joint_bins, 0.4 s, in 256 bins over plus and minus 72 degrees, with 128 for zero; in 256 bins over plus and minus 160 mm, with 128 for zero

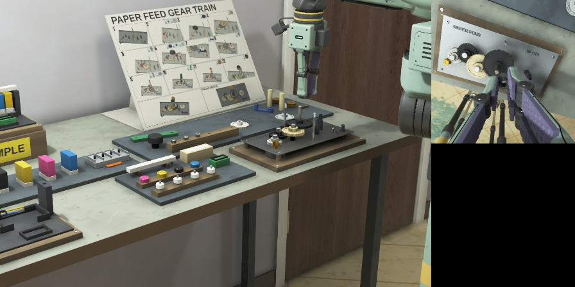R joints 69 109 -62 124 -58 100 45, 562 -4 142, 0 0 -100, 30 -95 0, 11. Torso joints 552. Base. Camera -506 1156 570, 72 -61 -34, -64 -77 1

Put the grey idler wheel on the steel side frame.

137 120 124 139 121 124 127 0 128 128 128 128
